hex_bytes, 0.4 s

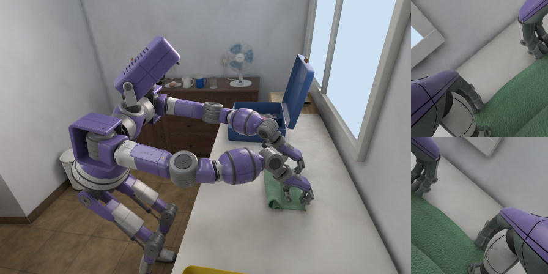R 292 666 664, 2 100 0, 100 -2 -5, 30, tips 15 25 125, 21 69 125, 4 69 125, -13 69 122. L 322 666 826, 2 100 0, -95 2 32, 29, tips 15 -25 124, 21 -69 126, 4 -69 125, -13 -70 122. Base. Camera 690, -4 49 87, 100 7 0

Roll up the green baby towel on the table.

800800823800800800B038008008008008008008008008008008008007FE800824800800800B0C800800800800800800800800800800800800800800800
